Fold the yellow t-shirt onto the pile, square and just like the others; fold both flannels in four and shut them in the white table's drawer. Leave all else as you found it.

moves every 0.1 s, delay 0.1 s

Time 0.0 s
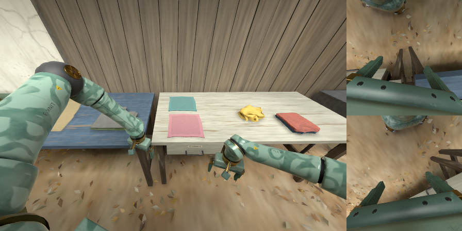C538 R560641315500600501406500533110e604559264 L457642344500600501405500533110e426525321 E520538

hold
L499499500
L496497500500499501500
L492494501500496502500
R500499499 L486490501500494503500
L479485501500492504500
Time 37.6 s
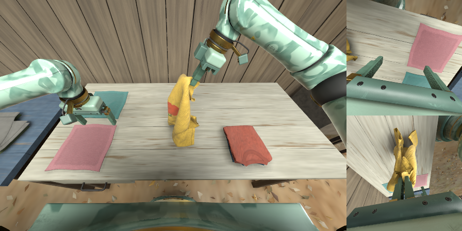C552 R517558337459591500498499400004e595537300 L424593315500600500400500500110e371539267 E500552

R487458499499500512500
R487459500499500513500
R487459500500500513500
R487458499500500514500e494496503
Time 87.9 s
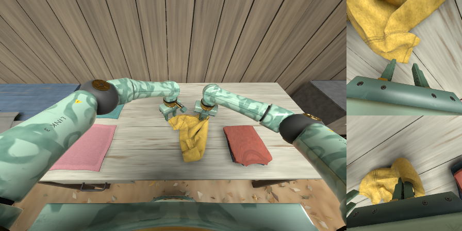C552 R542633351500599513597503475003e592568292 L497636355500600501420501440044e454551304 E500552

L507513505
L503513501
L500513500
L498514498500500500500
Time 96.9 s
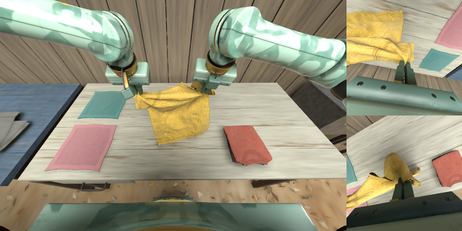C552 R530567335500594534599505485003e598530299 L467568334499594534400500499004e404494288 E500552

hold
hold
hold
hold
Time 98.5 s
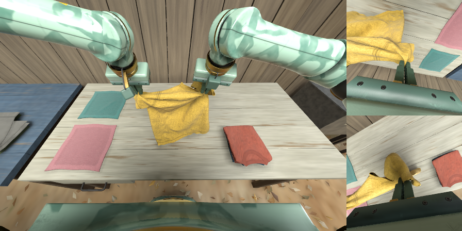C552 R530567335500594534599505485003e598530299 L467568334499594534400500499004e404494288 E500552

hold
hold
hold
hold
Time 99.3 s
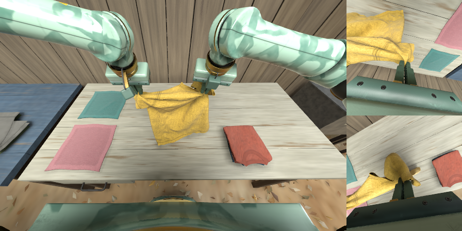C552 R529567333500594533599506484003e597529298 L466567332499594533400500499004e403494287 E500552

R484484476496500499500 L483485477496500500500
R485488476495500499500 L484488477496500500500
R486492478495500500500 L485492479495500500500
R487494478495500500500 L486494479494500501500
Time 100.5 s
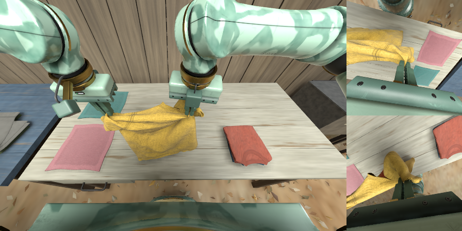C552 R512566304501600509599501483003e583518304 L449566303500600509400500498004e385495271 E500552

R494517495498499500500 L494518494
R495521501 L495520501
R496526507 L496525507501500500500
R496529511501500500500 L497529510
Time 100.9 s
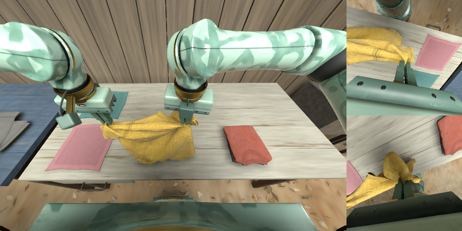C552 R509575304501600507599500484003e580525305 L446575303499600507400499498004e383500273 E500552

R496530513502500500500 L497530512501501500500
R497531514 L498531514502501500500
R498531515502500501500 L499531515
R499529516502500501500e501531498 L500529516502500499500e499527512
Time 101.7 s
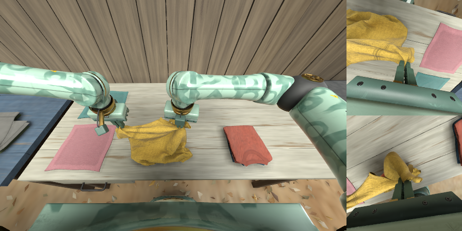C552 R508600318501599512599501484003e579547305 L445600317499599512400499498004e385517283 E500552

R500523521503500501500 L501522521
R500522522503500500500 L500522522503500500500
R499522523503500500500 L500522522503500499500
R499521523503499500500 L500522523503500499500
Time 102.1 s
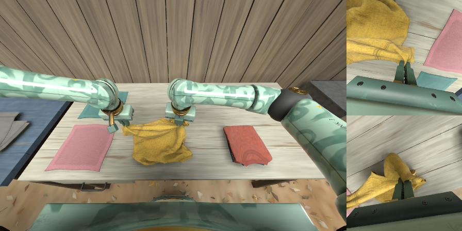C552 R508610327501599515599502484003e577555303 L445610326499599515400500498004e388523288 E500552

R499521523504499500500 L500521524503501500500
R500521524504500501500 L500521523503501500500
R500520524503500501500 L500521523503500500500
R499520524503500500500 L501521523503500500500
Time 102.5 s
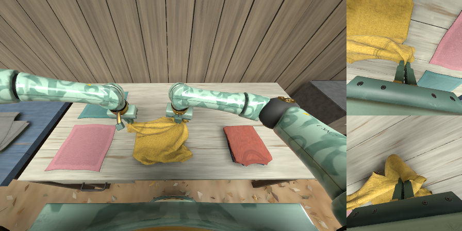C552 R508619336500598519599503484003e575560302 L445619335499598518400500499004e391528291 E500552

R499520524503500500500 L501520523503500500500
R500520524503500500500 L500520523503500500500
R499520523503500501500 L500520523
R499519524503500501500 L500520524502500500500
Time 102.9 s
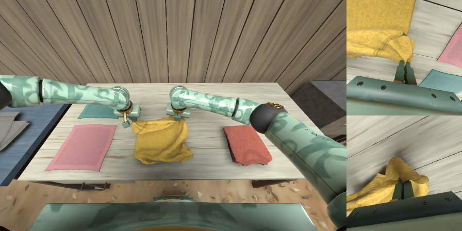C552 R507629347501598522599503484003e569566300 L445629346499598521400499499004e398537296 E500552

R499518524 L500519524503500500500
R499518524503499500500 L500518523
R499518524 L500518524502500500500
R499517523503500500500 L500517523502500500500
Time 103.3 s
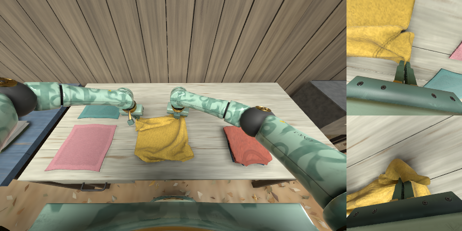C552 R507637357501597524599503485003e561569300 L444637357499597524400499498004e404545299 E500552

R500510515 L501510514
L500503504
hold
hold
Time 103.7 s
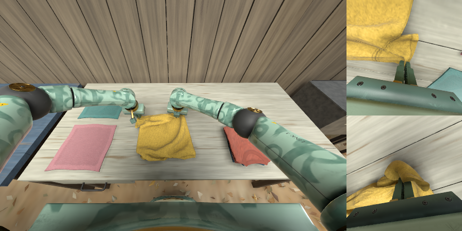C552 R507640361501597526599504484003e558569299 L444640360499597525400499498004e407547299 E500552

hold
hold
R500499500
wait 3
R500500500500500500510
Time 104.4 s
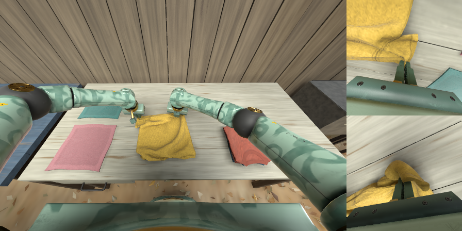C552 R507640361500597526599504484003e558569299 L444640360499597525400499498004e407547299 E500552

R500499500500500500509
hold
hold
R500499499500500500511
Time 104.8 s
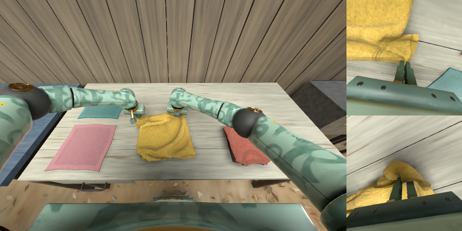C552 R507640361500597526599504484012e558569299 L444640360499597525400499498004e407547299 E500552

hold
R500498500500500500510
R500497500
R500496499500500500504
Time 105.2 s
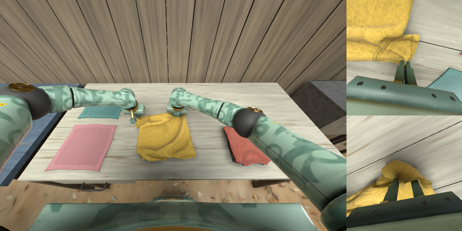C552 R507639361500597526599504484031e558569299 L444640360499597525400499498004e407547299 E500552

R500496499
R500496500
R501493499
R502490498
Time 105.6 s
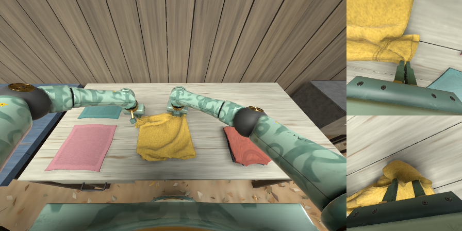C552 R507637361500597526599504484035e559568300 L444640360499597525400499498004e407547299 E500552

R504486497
R505483496
R507480496
R508481496
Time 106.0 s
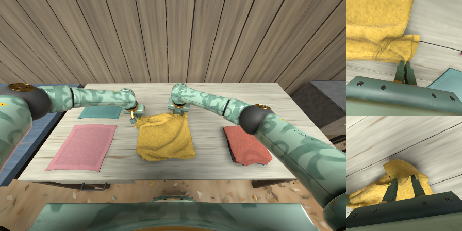C552 R509632360500596526599504484035e563567300 L444640360499597525400499498004e407547299 E500552

R508484497
R507487497
R507491498
R507494499
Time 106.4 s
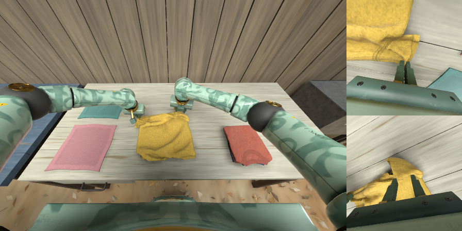C552 R512625359500596526599504484035e568564301 L444640360499597525400499498004e407547299 E500552

R507495500499502501500
R507495500
R508496500500503501500
R508496499500504501500
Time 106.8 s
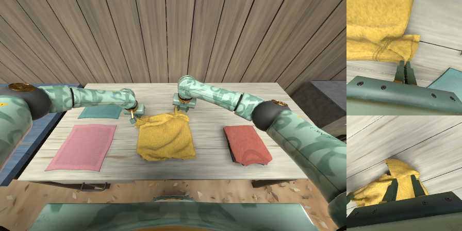C552 R516623359500597526598505481035e572563301 L444640360499597525400499498004e407547299 E500552

R507496499500505501500
R507496500499505501500
R508496500499506501500
R509496500499507502500
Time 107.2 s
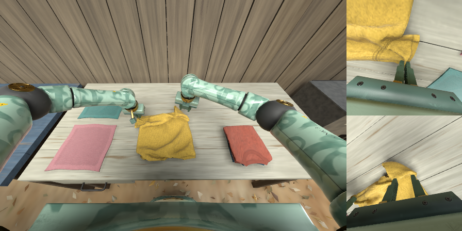C552 R519621359500597525596507473035e575562301 L444640360499597525400499498004e407547299 E500552

R509496499500508502500
R509497499500508502500
R508497500499509502500
R508497500499510502500
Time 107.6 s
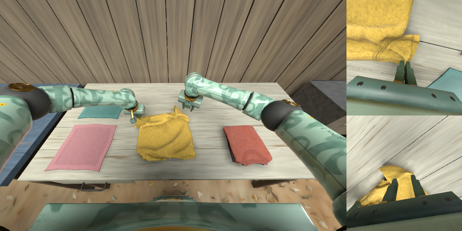C552 R522620359500597524592509462035e578562300 L444640360499597525400499498004e407547299 E500552

R509497500499511502500
R510497499499511503503
R510497499499511503500
R510498499499512503500
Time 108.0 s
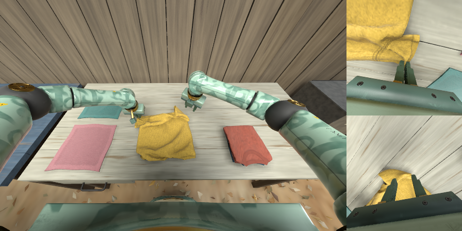C552 R526619359500597523584512447038e581561300 L444640360499597525400499498004e407547299 E500552

R510498500499513503500
R509498500499513503500
R510498499499514503500
R511498499499515503500
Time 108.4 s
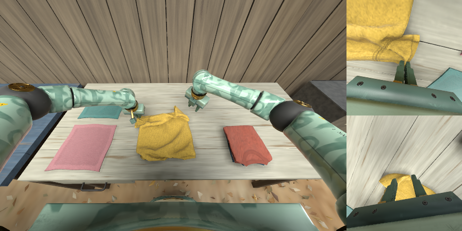C552 R531618359500598522571515431038e584561299 L444640360499597525400499498004e407547299 E500552

R511498499498515503500
R511498500498516503503
R511499500499517503500
R511499499499517504500
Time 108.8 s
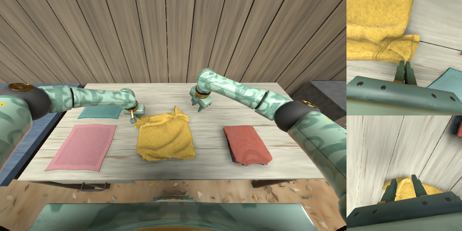C552 R536618359501598520552517416041e587560298 L444640360499597525400499498004e407547299 E500552

R511499499498517504500
R512499499498517503500
R512499500499518503500
R511499500499517503500
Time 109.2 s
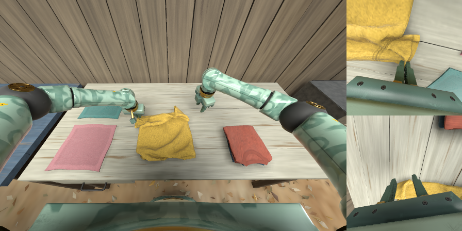C552 R540618359500598518531517406041e589560297 L444640360499597525400499498004e407547299 E500552

R507500499499510502500
hold
hold
hold
hold
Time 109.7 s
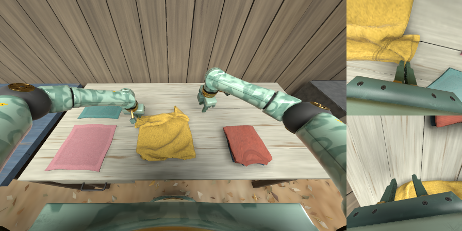C552 R542618359500599517519517403041e591560297 L444640360499597525400499498004e407547299 E500552

hold
hold
R500499499
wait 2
R496500500500501500503
R480503501497504500500
R463506502494507501500
R455508502494508501500 L500500500
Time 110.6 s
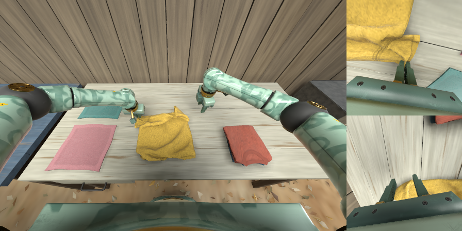C552 R536619359500599514515514402044e583560300 L444640360499597525400499498004e407547299 E500552

R458510501494507500500
R464511501495506500500
R469511501496506501500
R476512501498504501500
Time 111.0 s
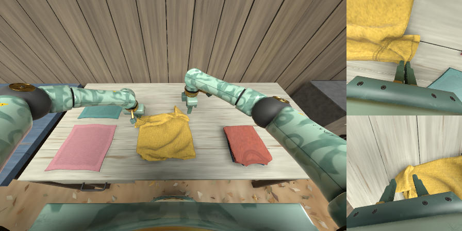C552 R520623360501600505505505400044e564561303 L444640360499597525400499498004e407547299 E500552

R482514500499502500500
R488515500
R491516500
R493517500
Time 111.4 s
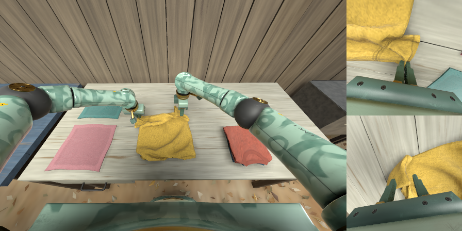C552 R513630360501600503502503400044e555563302 L445640360499597525400499498004e407547299 E500552

R495518500
R497520499
R498519500
R498512500
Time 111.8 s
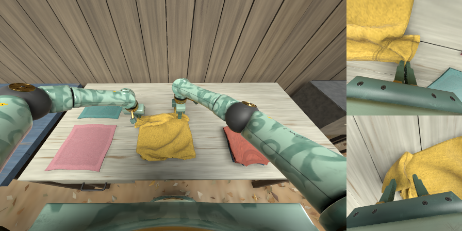C552 R511638360501600503502503400044e549565300 L445640360499597525400499498004e407547299 E500552

R500504500
R500500499
hold
hold
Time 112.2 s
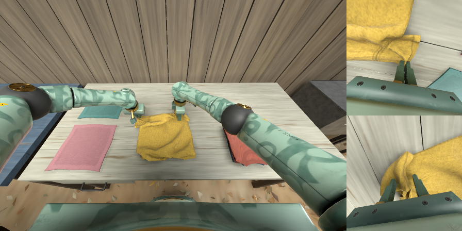C552 R510640360501600504502504400044e548565300 L444640360499597525400499498004e407547299 E500552

R501500500500500500490
R502500501500501500479
hold
R501499500500500500490
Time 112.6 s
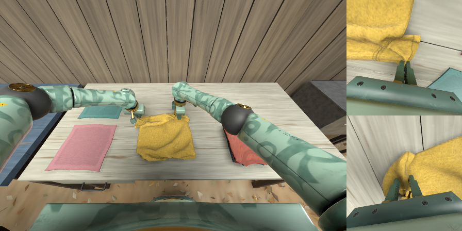C552 R511641360501600503501503400023e548565300 L445640360499597525400499498004e407547299 E500552

R501499500500499500490
R502499501500500500493
R502499501500500500493
R502499500
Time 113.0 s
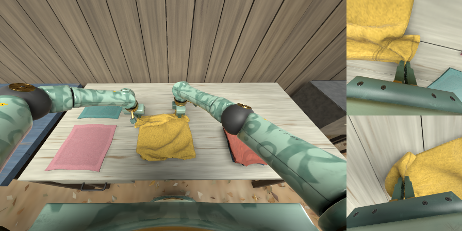C552 R511641361501600503501503400005e548565300 L445640360499597525400499498004e407547299 E500552

hold
hold
hold
R503493501501500500500
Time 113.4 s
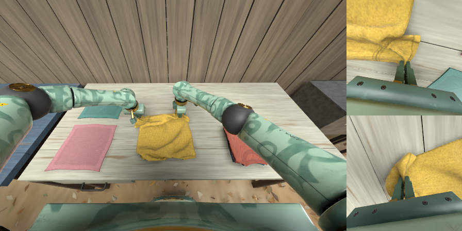C552 R512640361501600503501503400005e548565300 L445640360499597525400499498004e407547299 E500552

R505485503503500500500
R507481505503500500500e521493505
R507482504503500500500e518492505 Le500497501
R507482504503500500500
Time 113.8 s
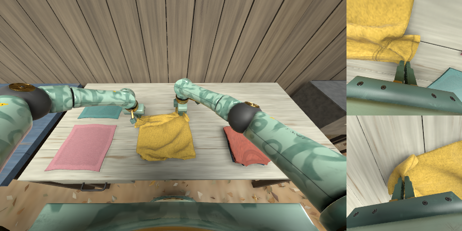C552 R514634362501600507501507400005e556563302 L444640360499597525400499498004e407547299 E500552

R506483504503500501500
R504489503
hold
hold
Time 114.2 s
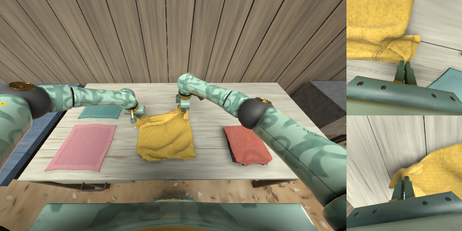C552 R516629364500599510501510401005e560562303 L444640360499597525400499498004e407547300 E500552

hold
R500499499
hold
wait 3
R501499500500500499514
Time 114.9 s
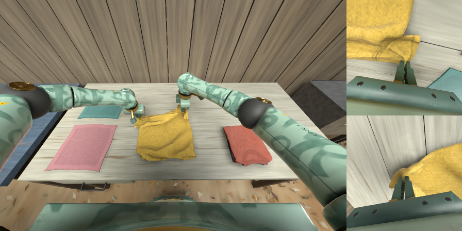C552 R516629364500599510501510401005e560562303 L445640360499597525400499498004e407547299 E500552

R501499500500500500529
R502498499
R504498499500500500506
R505497500
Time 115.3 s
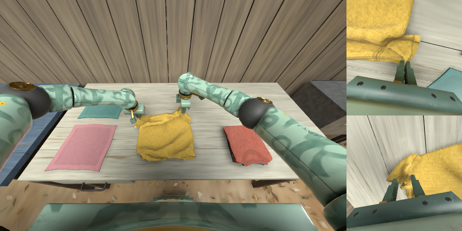C552 R517629364500599510501510401040e561562303 L445640360499597525400499498004e407547299 E500552

R506496500
R508495498
R511494497499500500500
R515492495498500500500
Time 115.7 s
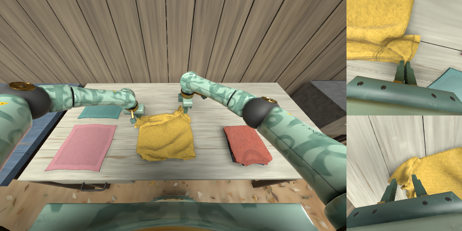C552 R520627363500600510501510400040e565561303 L445640360499597525400499498004e407547300 E500552

R518490493498500500500
R520488492497500500500
R521488491497500500500
R514492494498500500500
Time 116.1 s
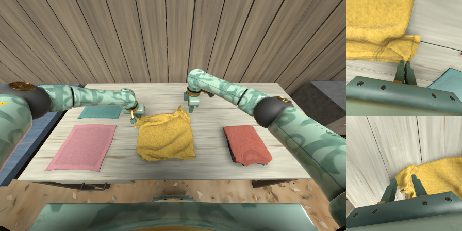C552 R527623361500600507501507400040e572560302 L444640360499597525400499498004e407547300 E500552

hold
hold
hold
hold
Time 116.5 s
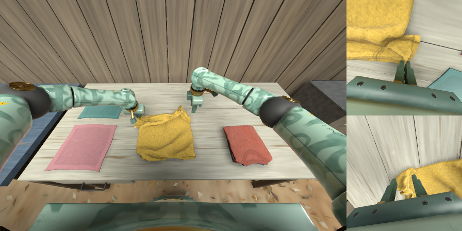C552 R530621360500600506501506400040e576559302 L445640360499597525400499498004e407547299 E500552

R497501499499508500500
R494501498499516500500
R493502498499518501500
R494502498499518501500
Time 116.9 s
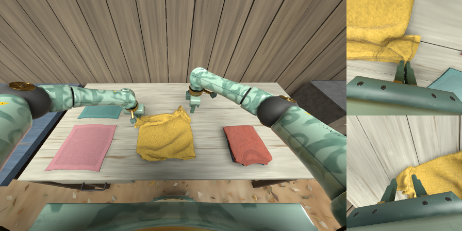C552 R528622360501600505486505401040e574559302 L445640360499597525400499498004e407547299 E500552

R494503498498517501500
R494503498499516501500
R494504498499516500500
R495504498499515500500
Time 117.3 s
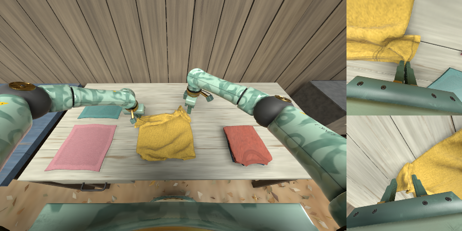C552 R525623359500600503462503407040e571560302 L445640360499597525400499498004e407547299 E500552

R495504498499514500500
R494505498499513501500
R495505499499512501500
R496506499499511500497
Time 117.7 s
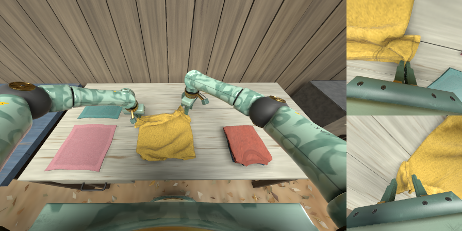C552 R523626358500600501442501419040e568561303 L445640360499597525400499498004e407547300 E500552

R496506498500510500500
R496506498500509500500
R497506499500508500500
R497506499500506500500
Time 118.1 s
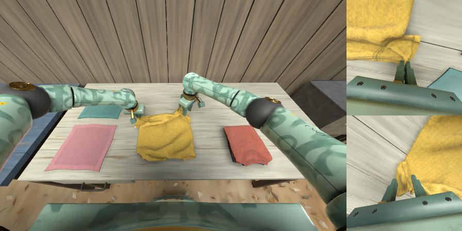C552 R521629358500600500431501428037e566562302 L445640360499597525400499498004e407547300 E500552

R497507499500505500500
R497507499499504500500
R497507499
R497507500500501500500
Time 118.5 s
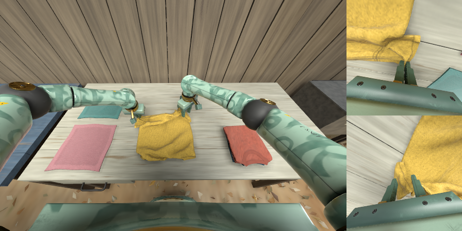C552 R520632358501600499427500432037e563563302 L445640360499597525400499498004e407547300 E500552

R498507500
R498508499
R499510499
R499510500
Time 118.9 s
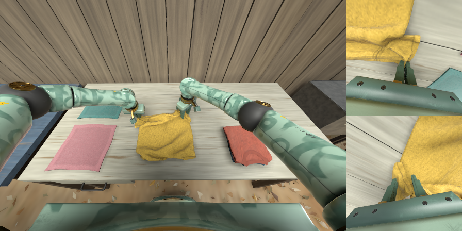C552 R519635358501600500427500432037e561564302 L445640360499597525400499498004e407547300 E500552

R498510500
R498511500
R499512499
R499511499
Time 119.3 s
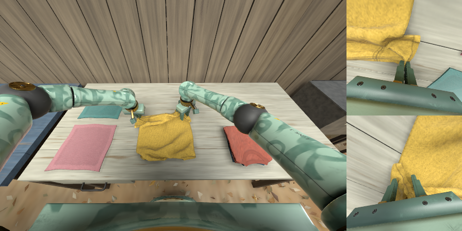C552 R519641358501600499427500432037e557566301 L445640360499597525400499498004e407547300 E500552

R500507500
hold
hold
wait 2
R501500500500501500491
